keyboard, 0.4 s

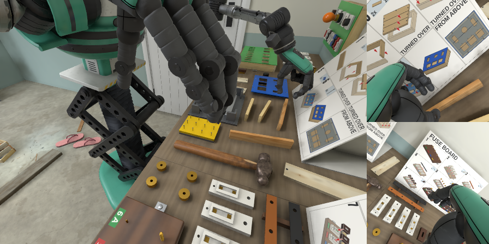R -19 88 171, 0 100 0, 92 0 -39, 96, tips 15 -12 123, 21 106 124, 4 106 125, -13 107 122, -28 104 102. L 344 288 514, 0 100 1, -86 -1 51, 32, tips 15 -23 124, 24 -69 125, 6 -70 125, -10 -40 66, -22 -39 60. Base. Camera 1185, -1 62 78, 100 2 0

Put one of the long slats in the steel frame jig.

L> d3 f20 x6 thumb 0 -1 0 index -1 -1 1 middle 1 1 1 ring 0 0 -1
